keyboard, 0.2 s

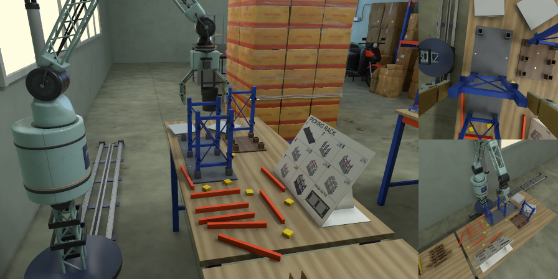R -19 380 1423, 0 100 0, 98 0 21, 176. Base. Camera 658, 0 37 93, 100 -1 0

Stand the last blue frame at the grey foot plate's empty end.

> r7
